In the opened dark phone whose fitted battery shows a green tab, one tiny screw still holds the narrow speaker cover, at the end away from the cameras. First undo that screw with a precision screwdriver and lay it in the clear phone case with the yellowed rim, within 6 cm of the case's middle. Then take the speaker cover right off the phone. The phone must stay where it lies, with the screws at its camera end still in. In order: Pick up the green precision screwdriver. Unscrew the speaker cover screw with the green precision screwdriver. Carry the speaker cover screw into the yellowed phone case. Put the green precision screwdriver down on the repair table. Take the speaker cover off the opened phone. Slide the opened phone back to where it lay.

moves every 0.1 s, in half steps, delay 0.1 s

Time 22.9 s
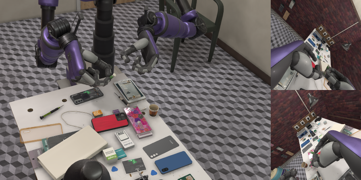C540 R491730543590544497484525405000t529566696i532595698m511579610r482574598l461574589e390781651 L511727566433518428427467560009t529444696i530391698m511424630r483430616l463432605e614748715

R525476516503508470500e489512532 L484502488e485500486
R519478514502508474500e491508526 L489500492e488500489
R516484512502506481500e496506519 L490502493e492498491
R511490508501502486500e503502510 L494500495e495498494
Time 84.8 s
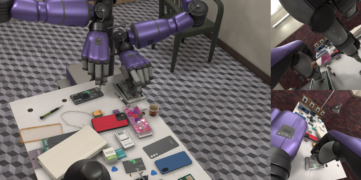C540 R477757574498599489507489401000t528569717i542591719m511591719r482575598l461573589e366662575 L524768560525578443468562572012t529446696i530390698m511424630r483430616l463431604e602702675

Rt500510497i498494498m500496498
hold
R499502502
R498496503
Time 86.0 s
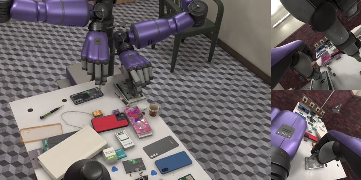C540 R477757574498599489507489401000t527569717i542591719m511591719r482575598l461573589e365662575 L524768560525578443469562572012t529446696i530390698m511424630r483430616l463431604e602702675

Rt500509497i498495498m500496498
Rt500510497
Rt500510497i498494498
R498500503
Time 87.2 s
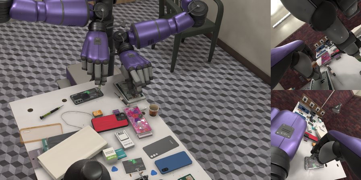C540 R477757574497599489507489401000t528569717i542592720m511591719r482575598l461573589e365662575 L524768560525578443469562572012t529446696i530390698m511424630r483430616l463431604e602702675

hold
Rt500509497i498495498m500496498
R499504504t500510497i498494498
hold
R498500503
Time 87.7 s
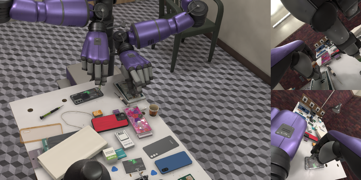C540 R477757574498599489507489401000t528570717i542591720m511591719r482575598l461573589e365662575 L524768560525578443469562572012t529446696i530390698m511424630r483430616l463431604e602702675

R499494502
R499490502
R500486503t499507498i499496498m500497499
R500488503
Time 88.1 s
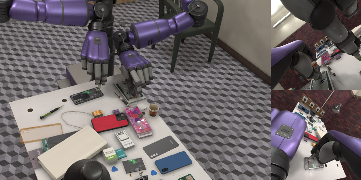C540 R477756574498599489507489401000t528569717i542591720m511591719r482575598l461573589e364662575 L524768560525578443469562572012t529446696i530390698m511424630r483430616l463431604e602702675

hold
hold
R502502501
R500504503
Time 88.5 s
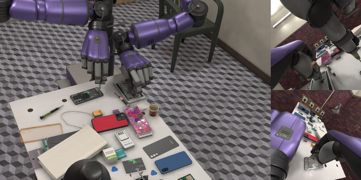C540 R477756574498599489507489401000t528569717i542592719m511591719r482575598l461573589e365662575 L524768560525578443469562572012t529446696i530390698m511424630r483430616l463431604e602702675

R499502502
Re508496499
hold
hold
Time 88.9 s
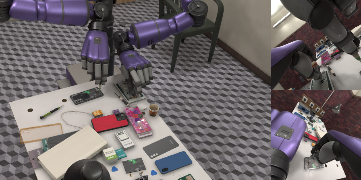C540 R477756574498599489507489401000t528569717i542592719m511591719r482575598l461573589e365661575 L524768560525578443469562572012t529446696i530390698m511424630r483430616l463431604e602702675

R498498503
hold
R498502503
R498504503
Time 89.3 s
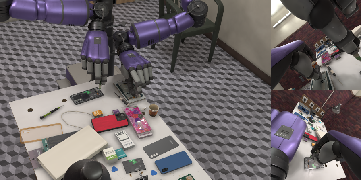C540 R477756574498599489507489401000t528569717i542592719m511591719r482575598l461573589e365661575 L524768560525578443469562572012t529446696i530390698m511424630r483430616l463431604e602702675

R499504502
R499504502
R500504503
R499504504
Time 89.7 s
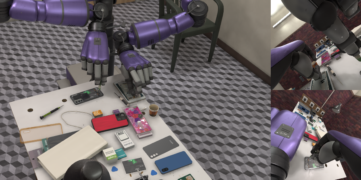C540 R477757574498599489507489401000t528570717i542592719m511591719r482575598l461573589e365661575 L524768560525578443469562572012t529446696i530390698m511424630r483430616l463431604e602702675

Rt500508497i498495498
Rt500509497m499496498
R499504502t500510497i498494498m499495498
hold
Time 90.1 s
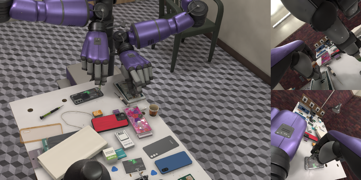C540 R477757574498599489507489401000t528570717i542592719m511591719r482575598l461573589e365662575 L524768560525578443469562572012t529446696i530390698m511424630r483430616l463431604e602702675

hold
R498504503500492500500
R498504503500482500500
R495504504500472500500
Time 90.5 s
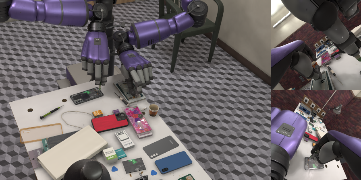C540 R477757574498599488514489402000t528570717i542592720m510590719r482575598l461573589e362661576 L524768560525578443468562572012t529446696i530390698m511424630r483430616l463431604e602702675

R495504504501462498500
R493504502501452498500e408496533
R490504503502444497500
R490504503502440497500
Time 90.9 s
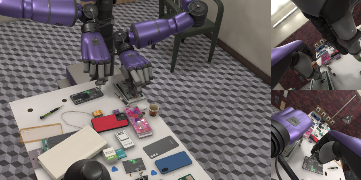C540 R477757574499599488543490410000t528570717i542592720m510590719r482575598l461573589e349660580 L524768560525578443469562572012t529446696i530390698m511424630r483430616l463431604e602702675

R490504500502440494500
R491504498503442492500e413502553
R490504500503446492500e433494543
R491504498500452493500
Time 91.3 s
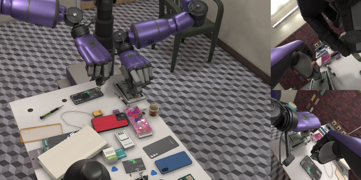C540 R476757574504600491582492443000t528570717i542592720m510590719r482575598l461573589e324657593 L524767560525578443469562572012t529446696i530390698m511424630r483430616l463431604e602702675

R491504498502456494500
R494502495502460494500
R495504496502466494500e506484499
R497504498502470497500
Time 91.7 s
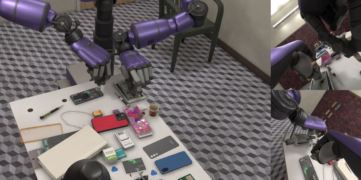C540 R475758574508599493595490470000t528570717i542592720m510590719r482575598l461573589e319656597 L524768560525578443469562572012t529446696i530390698m511424630r483430616l463431604e602702675

R495502496501472498500e524476485
R495504496501472498500
R497504498501472498500e524506481
R497504498502470501500e525526476
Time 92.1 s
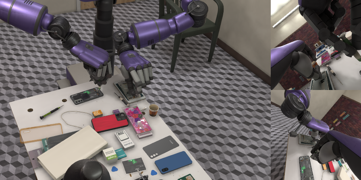C540 R475757573510599496599489493000t528570717i542592720m510590719r482575598l461573589e319652598 L524768560525578443469562572012t529446696i530390698m511424630r483430616l463431604e602702675

R498504499502470501500
R498504499501468498500e533538472 Le499502502
R498504499501464498500
R497504498503460500500
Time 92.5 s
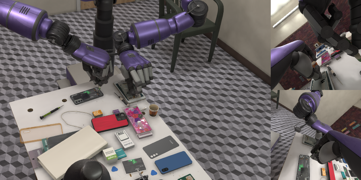C540 R475758573511599498598490519000t528570717i542592720m510590719r482575598l461573589e321657596 L524768560525578443468562572012t529446696i530390698m511424630r483430616l463431604e602702675

R500504497502454501500
R501504498502446501500
R501504498502442501500
R502504497503440502500e606516442
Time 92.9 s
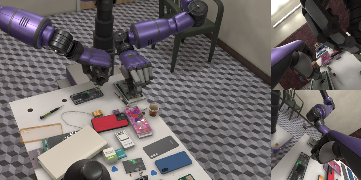C540 R474757572512599503583489555000t528570717i542592720m510590719r482575598l461573589e329662590 L524768560525578443469562572012t529446696i530390698m511424630r483430616l463431604e602702675

R504504498502440504500
R504502498499442504500
R504502498499442504500e624508450
R503504500498440506500
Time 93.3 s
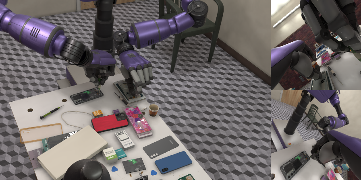C540 R475757572510599509545487589000t528571717i542592720m510590719r482575598l461573589e351665579 L524768560525578443469562572012t529446696i530390698m511424630r483430616l463431604e602702675

R506504499498440506500
R506504502498440506500e632504466
R504504501498440506500
R507502500498440506500e634490478
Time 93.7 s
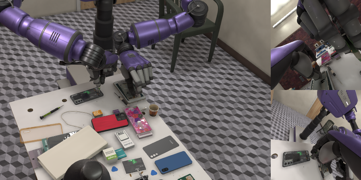C540 R475757571506599512506488599000t528571717i542592720m510590719r482575598l461573589e366665575 L524768560525578443469562572012t529446696i530390698m511424630r483430616l463431604e602702675

R506504502498446506500
R504502501495456506500
R500504503496466505500e582502494
R500504503498474503500
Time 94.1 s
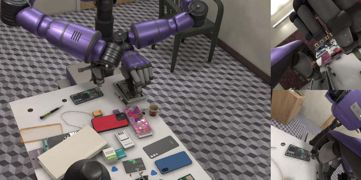C540 R476758571500599513466488593000t528571717i542592720m510590719r482575598l461573589e386662571 L524768560525578443469562572012t529446696i530390698m511424630r483430616l463431604e602702675

R502502504498484503500
R500504503
R499500502
R499496502
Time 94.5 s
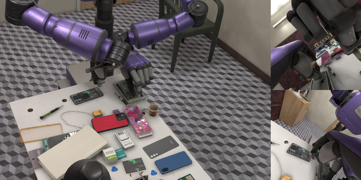C540 R476757571498599512460488591000t528571717i542592720m510590719r482575598l461573589e389662571 L524768560525578443469562572012t529446696i530390698m511424630r483430616l463431604e602702675

R499492502
R499488502
R500488503
R500492503
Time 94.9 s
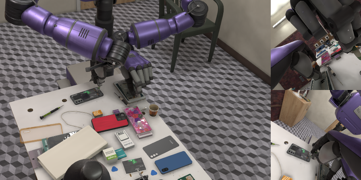C540 R476756571498599512460488591000t528571717i542592720m510590719r482575598l461573589e389661571 L524768560525578443469562572012t529446696i530390698m511424630r483430616l463431604e602702675

R498496503500510500500
R496496502500526500500
R493496502500542500500e468510503
R493496502501558498500
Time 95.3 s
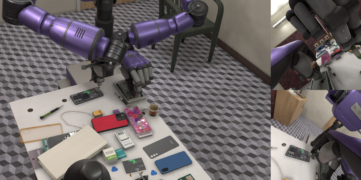C540 R476755571499599511472489595000t528570717i542592720m510590719r482575598l461573589e386661571 L524768560525578443469562572012t529446696i530390698m511424630r483430616l463431604e602702675

R493494502500574497500
R489494504501586496500
R489492504502590494500
R491488506500592493500e369510542
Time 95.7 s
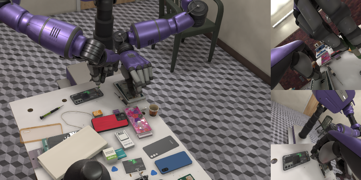C540 R475755572503600508538491592000t528570717i542592720m510590719r482575598l461573589e357662577 L524768560525578443469562572012t529446696i530390698m511424630r483430616l463431604e602702675

R492490507502590491500e377502548
R494490508502580491500e394502548
R494492508500574493500e414502545
R495492506499564492500e430498540
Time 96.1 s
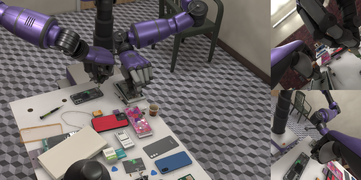C540 R475754572507600504582492557000t528571717i542592720m510590719r482575598l461573589e337660586 L524768560525578443469562572012t529446696i530390698m511424630r483430616l463431604e602702675

R497492508499550492500
R497496508499542494500
R499494504499540494500
R498496506500540497500
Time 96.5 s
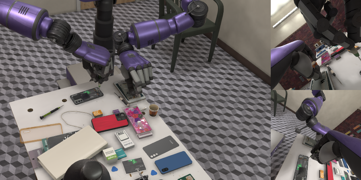C540 R475753573510600499597491520000t528571717i542592720m510590719r482575598l461573589e323658594 L524768560525578443469562572012t529446696i530390698m511424630r483430616l463431604e602702675

R500496507500538497500
R500498507498534499500e504490498
R500498507498532499500e509480494
R501496508498532499500
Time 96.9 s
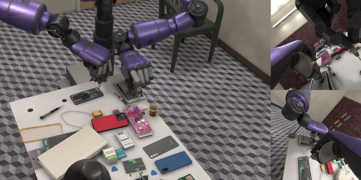C540 R475753573510599497599490491000t528571717i542592720m510590719r482575598l461573589e317656598 L524768560525578443468562572012t529446696i530390698m511424630r483430616l463431604e602702675

R500498507498532499500
R501498506497532500500
R501498506499536502500
R502500507499538502500
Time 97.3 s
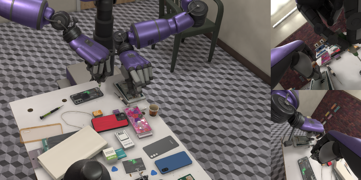C540 R475753574509599494593489465000t528571717i542592720m510590719r482575598l461573589e316656599 L524768560525578443469562572012t529446696i530390698m511424630r483430616l463431604e602702675

R504500505499540502500e546500465
R504500505499540502500
R504500505498544503500
R504502505499552504500
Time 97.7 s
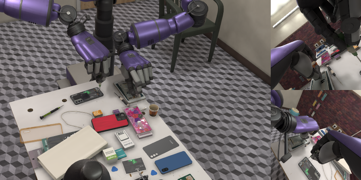C540 R476752574508599492576489437000t528571717i542592720m510590719r482575598l461573589e321657596 L524768560525578443468562572012t529446696i530390698m511424630r483430616l463431604e602702675

R508500503499560504500e618492428
R508500503499564504500e641490425
R508500503500566507500e659494427
R505502504500560510500e657496437
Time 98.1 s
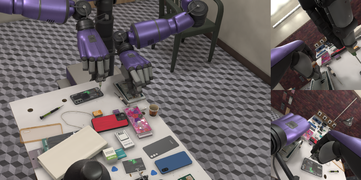C540 R476752574505599489532488406000t528571717i542592720m510590719r482575598l461573589e346657581 L524768560525578443468562572012t529446696i530390698m511424630r483430616l463431604e602702675

R506500502500548510500
R505500504500532510500
R500502503498514509500
hold
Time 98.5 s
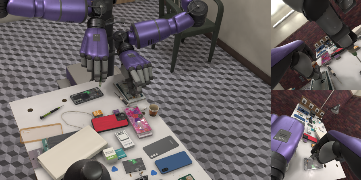C540 R477752574500599489506489401000t528571717i542592720m510590719r482575598l461573589e362658576 L524768560525578443468562572012t529446696i530390698m511424630r483430616l463431604e602702675

hold
R499498504
R499498504502500501500
hold
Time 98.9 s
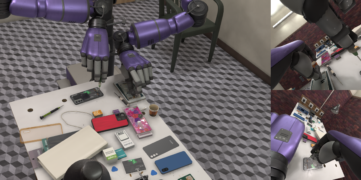C540 R477753574497599489506489401000t528571717i542592720m510590719r482575598l461573589e365657575 L524768560525578443469562572012t529446696i530390698m511424630r483430616l463431604e602702675

R499504502
R500510503
R500514503
R498516503
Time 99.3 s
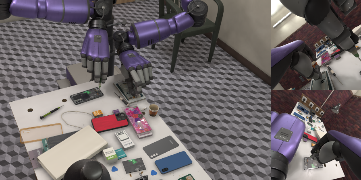C540 R477754574497599489506490401000t528571717i542592720m510590719r482575598l461573589e365658575 L524768560525578443469562572012t529446696i530390698m511424630r483430616l463431604e602702675

R498514503
R500508503
R500504503
R500504503
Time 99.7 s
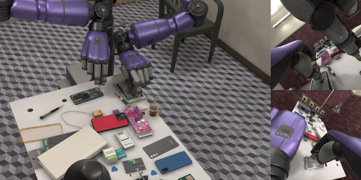C540 R477757574497599489506489401000t528571717i542592720m510590719r482575598l461573589e366660575 L524768560525578443469562572012t529446696i530390698m511424630r483430616l463431604e602702675

R499504502
R499506502
hold
hold
R498506503500492500500e492498501
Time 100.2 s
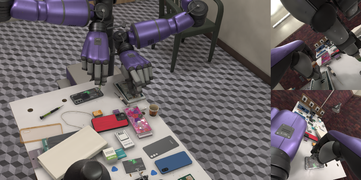C540 R477757574497599489506489401000t528571717i542592720m510590719r482575598l461573589e366661575 L524768560525578443469562572012t529446696i530390698m511424630r483430616l463431604e602702675

R496506505500482500500
R495506504500470500500
R495506504501462498500
R492506504501452498500e403502533
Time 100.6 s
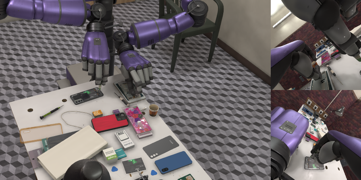C540 R477758574498599488523489403000t528571717i542592720m510590719r482575598l461573589e356659578 L524768560525578443469562572012t529446696i530390698m511424630r483430616l463431604e602702675

R490506503501444498500e391500543
R490504503502440497500e385502551
R489506502502440494500e391504556
R489506502503440492500
